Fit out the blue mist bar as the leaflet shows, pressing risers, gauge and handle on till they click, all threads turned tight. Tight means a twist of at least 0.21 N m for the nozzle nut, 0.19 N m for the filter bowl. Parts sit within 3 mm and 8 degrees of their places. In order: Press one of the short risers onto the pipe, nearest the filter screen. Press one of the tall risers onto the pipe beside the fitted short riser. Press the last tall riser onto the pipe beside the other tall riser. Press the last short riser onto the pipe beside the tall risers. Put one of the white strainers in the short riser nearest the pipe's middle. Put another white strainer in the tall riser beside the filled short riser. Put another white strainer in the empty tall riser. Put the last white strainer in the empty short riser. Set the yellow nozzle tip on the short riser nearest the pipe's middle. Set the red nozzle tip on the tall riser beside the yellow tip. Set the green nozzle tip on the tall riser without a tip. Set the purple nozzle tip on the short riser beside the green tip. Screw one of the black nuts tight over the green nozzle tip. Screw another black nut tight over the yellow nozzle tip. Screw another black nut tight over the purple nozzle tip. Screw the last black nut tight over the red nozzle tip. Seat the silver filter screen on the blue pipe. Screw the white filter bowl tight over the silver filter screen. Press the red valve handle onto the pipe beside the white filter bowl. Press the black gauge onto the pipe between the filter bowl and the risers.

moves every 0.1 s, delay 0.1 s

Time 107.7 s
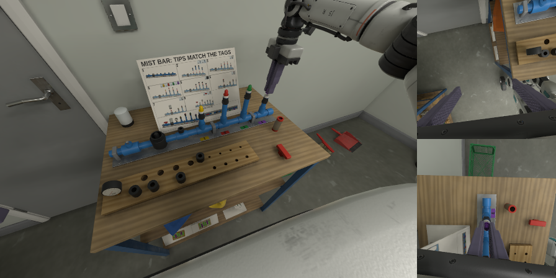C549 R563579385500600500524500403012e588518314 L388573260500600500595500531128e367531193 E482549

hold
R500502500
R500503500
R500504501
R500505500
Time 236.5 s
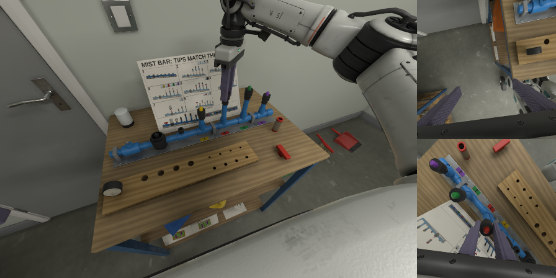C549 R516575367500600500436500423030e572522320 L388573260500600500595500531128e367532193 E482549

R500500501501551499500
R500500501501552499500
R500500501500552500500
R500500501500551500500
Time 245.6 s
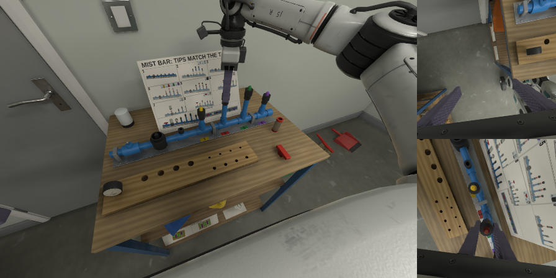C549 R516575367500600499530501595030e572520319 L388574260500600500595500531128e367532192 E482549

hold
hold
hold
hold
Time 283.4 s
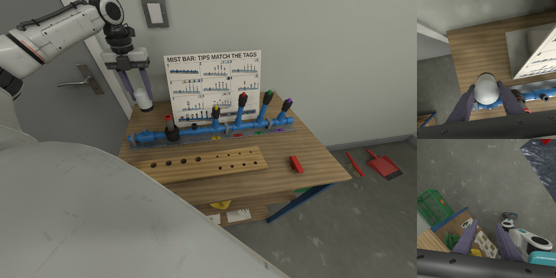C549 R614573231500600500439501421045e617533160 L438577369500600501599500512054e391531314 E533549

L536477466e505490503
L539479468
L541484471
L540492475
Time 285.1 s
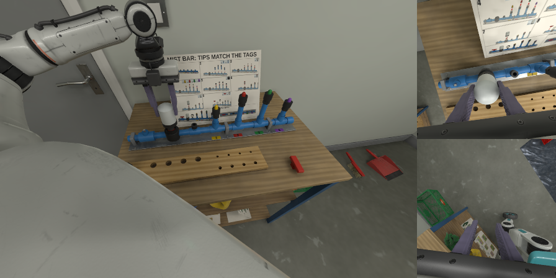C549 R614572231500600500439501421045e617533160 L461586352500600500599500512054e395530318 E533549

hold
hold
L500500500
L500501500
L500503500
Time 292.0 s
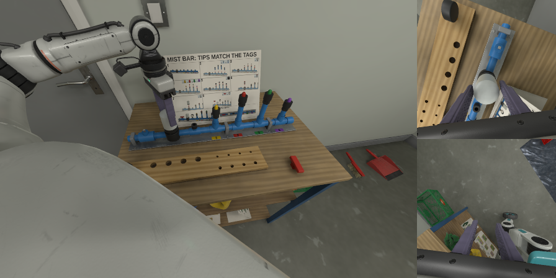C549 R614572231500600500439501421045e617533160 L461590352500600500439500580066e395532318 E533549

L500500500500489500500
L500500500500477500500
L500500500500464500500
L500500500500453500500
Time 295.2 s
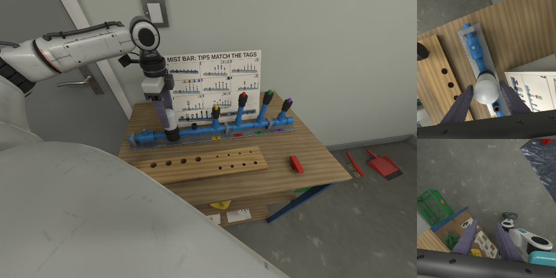C549 R614573231500600500439501421045e617533160 L461590352500600500488500599066e395531318 E533549

hold
L500500500500500500460
L500500500500500500460
L500500500500500500460
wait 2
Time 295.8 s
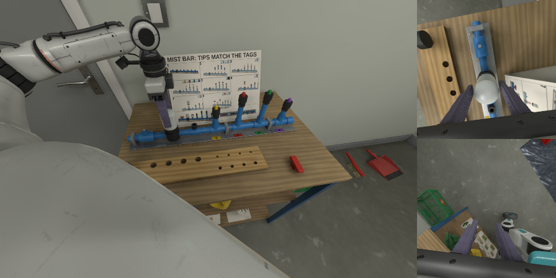C549 R614573231500600500439501421045e617533160 L461590352500600500487500599054e395531318 E533549

L500500500500500500460
L500500500500500500490
L500500500500500500490
L500500500500500500490
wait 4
L500500500500511500500
L500500500500524500500
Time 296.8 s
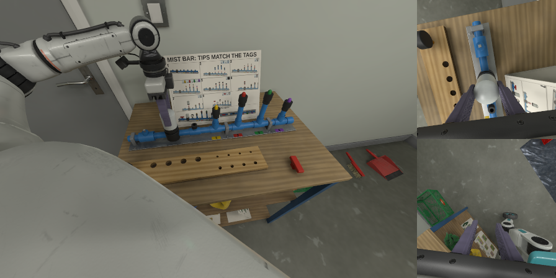C549 R614573231500600500439501421045e617533160 L461590352500600500494500600054e395532318 E533549

L500501500500537500500
L500501500500546500500e501497500
L500501500500550500500
L500501500500551500500
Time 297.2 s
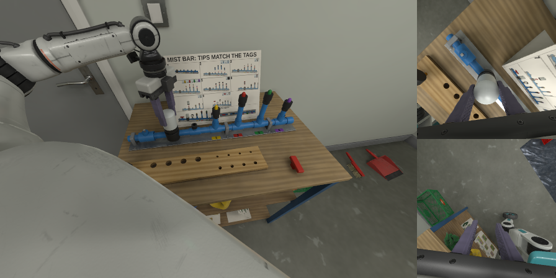C549 R614573231500600500439501421045e617533161 L461590352500600500556500583054e395531318 E533549

L500501500500551500500
L500501500500552500500
L500501500500552500500
L500501500500551500500
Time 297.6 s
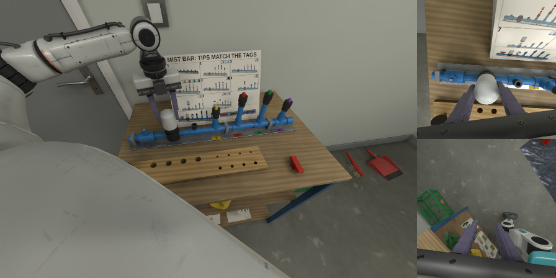C549 R614573231500600500439501421045e617533160 L461590352500600500598500517054e395532318 E533549

L500501500500551500500e500496499
L500501500500551500500
L500501500500551500500
L500501500500551500500
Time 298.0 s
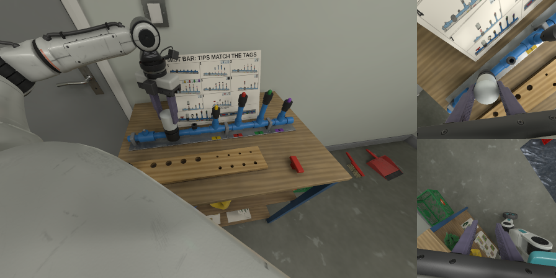C549 R614573231500600500439501421045e617533160 L461590352500600500582500442054e395531318 E533549

L500501500500552500500
L500501500500552500500
L500501500500551500500
L500501500500551500500
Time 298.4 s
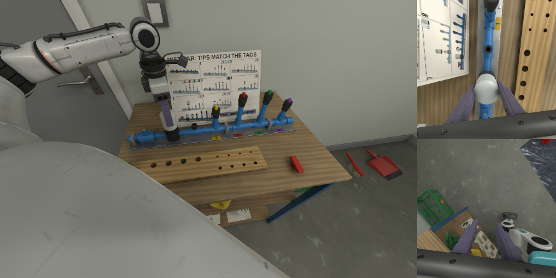C549 R614573231500600500439501421045e617533160 L461590352500600500516500401054e395532318 E533549

L500501500500551500500
L500501500500551500500e500497499
L500501500500551500500
L500501500500551500500
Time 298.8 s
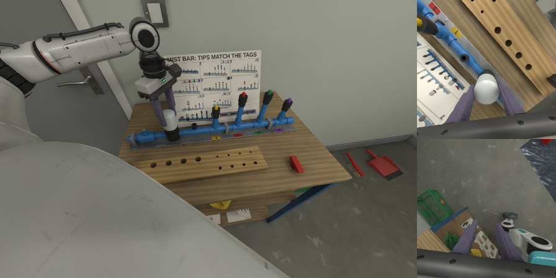C549 R614573231500600500439501421045e617533160 L461590352500600500433500425054e395532318 E533549

L500501500500552500500
L500501500500552500500
L500501500500551500500
L500501499500551500500
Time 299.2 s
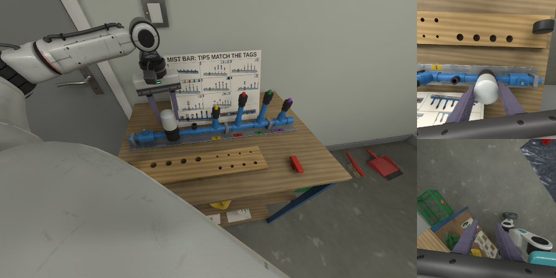C549 R614573231500600500439501421045e617533160 L461590352500600500401500486054e395532318 E533549

L500501499500551500500
L500501500500551500500e501498500
L500501500500552500500
L500501500500548500512
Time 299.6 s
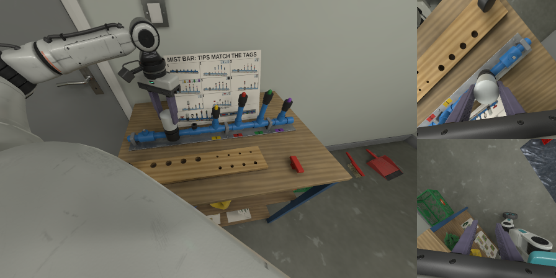C549 R614573231500600500439501421045e617533161 L461590352500600500420500560054e395532318 E533549

L500501500500529500500
L500500500500510500500
hold
hold
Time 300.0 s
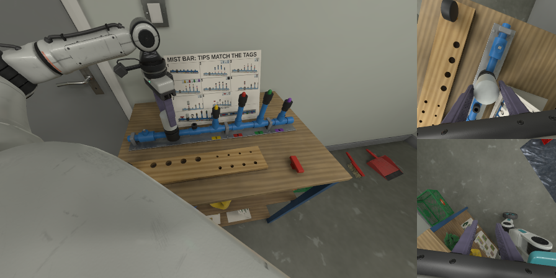C549 R614572231500600500439501421045e617533160 L461591352500600500439500579066e395532318 E533549

hold
L500500500500498500500
L500500500500489500500
L500500500500477500500
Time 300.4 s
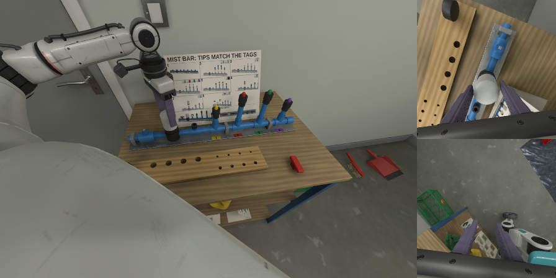C549 R614572231500600500439501421045e617533160 L461591352500600500430500571066e395532318 E533549

L500500500500464500500
L500500500500454500500e500496499
L500500500500449500500
L500500500501448500500
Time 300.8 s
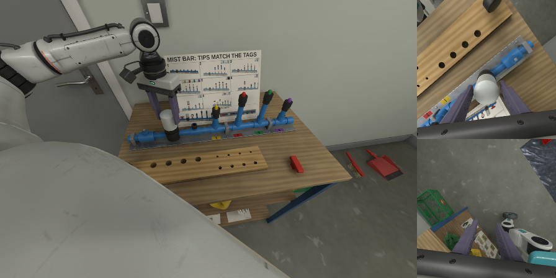C549 R614573231500600500439501421045e617533160 L461591352501600500402501518066e395532318 E533549

L500501500500449500500
L500500500500449500500
L500500500500449500500
L500500500500449500500
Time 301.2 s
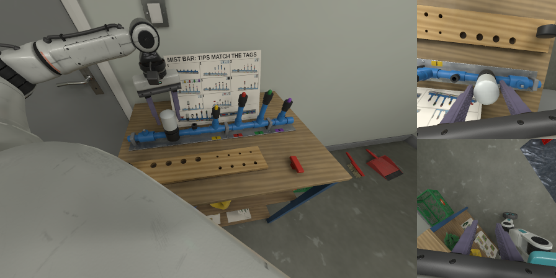C549 R614573231500600500439501421045e617533160 L461591352500600501418501443066e395532318 E533549

L500500500500448500500
L500500500500448500500e501497500
L500500500500449500500
L500499500500449500500
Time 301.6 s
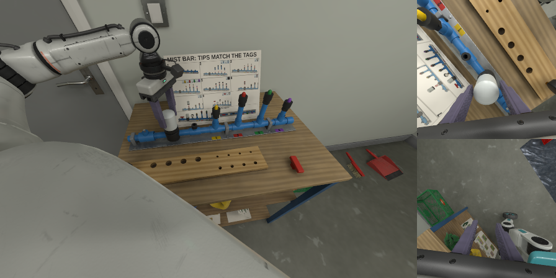C549 R614573231500600500439501421045e617533160 L461591352500600501494501400066e395532318 E533549

L500500500499449500500
L500500500499449500500
L500500500500449500500
L500500500500449500500e500496499
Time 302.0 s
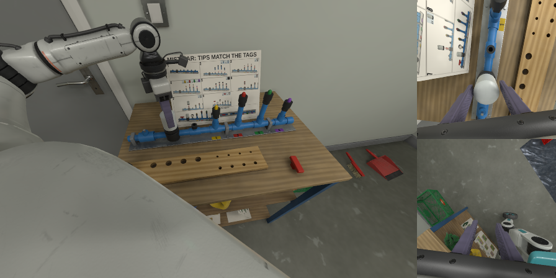C549 R614573231500600500439501421045e617533160 L461591352500600500559500419066e395532318 E533549

L500500500500449500500
L500500500500449500500
L500501499500449500500
L500500500500448500500
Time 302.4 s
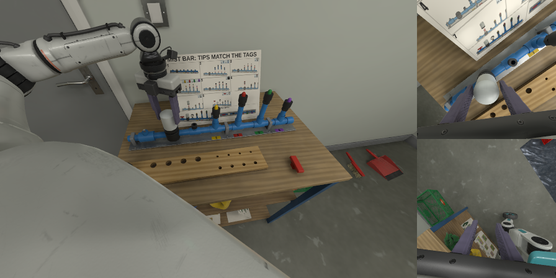C549 R614572231500600500439501421045e617533160 L461591352500600500600500495066e395531318 E533549

L500500500500448500500
L500500500500449500500
L500500500500449500500
L500500500500449499500e500497499
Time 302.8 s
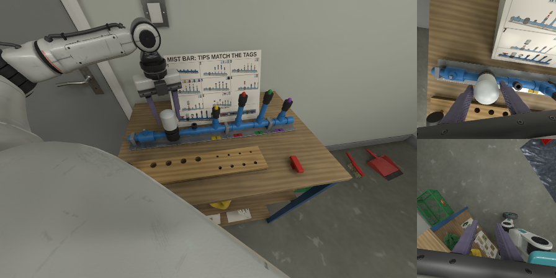C549 R614572231500600500439501421045e617533160 L461591352499600500579501561066e395532318 E533549

L500500500500449499500
L500499500500449500500
L500500500500449500500
L500500500500452500500
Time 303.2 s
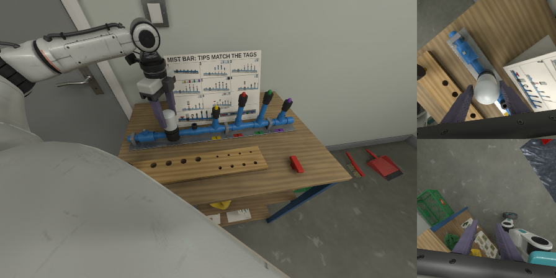C549 R614573231500600500439501421045e617533160 L461591352500600500503500600066e395531318 E533549

L500500500500471500500
L500500500500490500500
hold
L500500500500501500460
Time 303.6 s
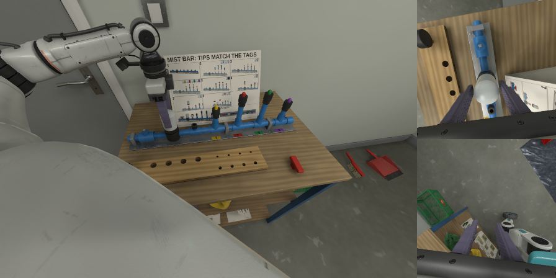C549 R614573231500600500439501421045e617533160 L461591352500600500486500599066e395532318 E533549

L500500500500501500460
L500500500500500500460
hold
hold
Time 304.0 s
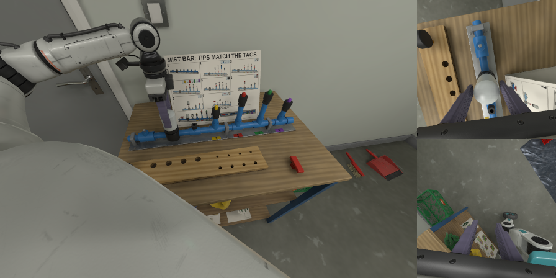C549 R614573231500600500439501421045e617533160 L461591352500600500486500599054e395532318 E533549

L500500500500500500460
L500500500500500500490
L500500500500500500490
L500500500500500500490
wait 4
L500500500500511500500
L500500500500524500500
L500500500500537500500
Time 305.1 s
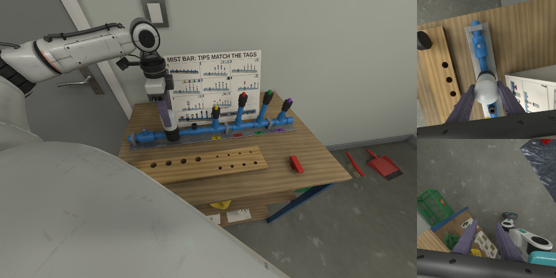C549 R614573231500600500439501421045e617533160 L461591352500600500498500600054e395532318 E533549

L500500500500547500500e501497500
L500500500500550500500
L500500500500551500500
L500500500500552500500
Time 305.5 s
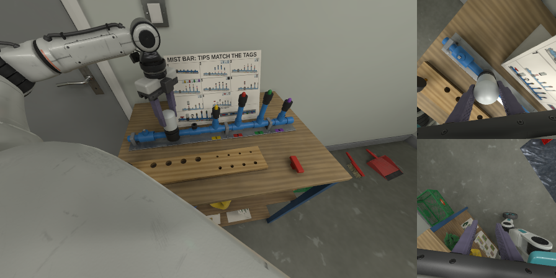C549 R614573231500600500439501421045e617533160 L461591352500600500571500570054e395531318 E533549

L500500500500551500500
L500500500500551500500
L500500500500551500500
L500500500500551500500e500496499
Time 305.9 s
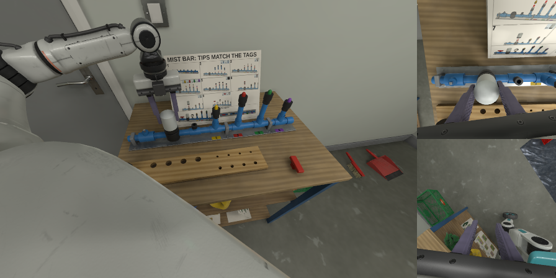C549 R614573231500600500439501421045e617533160 L461591352500600500600500499054e395532318 E533549

L500500500500552500500
L500500500500552500500
L500500500500551500500
L500500500500551500500
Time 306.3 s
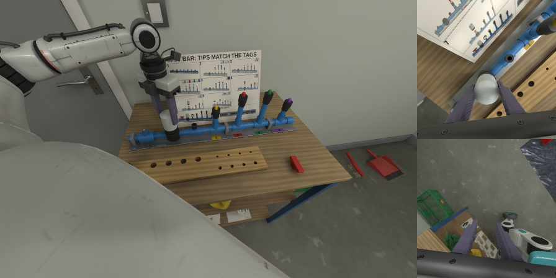C549 R614573231500600500439501421045e617533160 L461591352500600500569500428054e395532318 E533549

L500500500500551500500
L500500500500552500500
L500500500500552500500
L500500500500551500500
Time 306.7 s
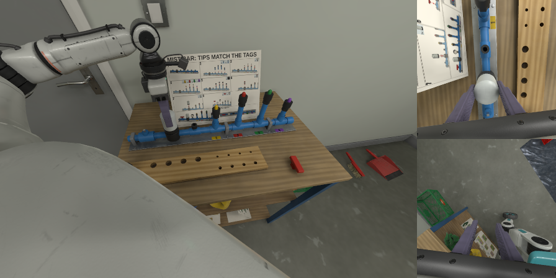C549 R614573231500600500439501421045e617533160 L461591352500600500496500400054e395532318 E533549

L500500500500551500500e500497499
L500500500500551500500
L500500500500551500500
L500500500500552500500
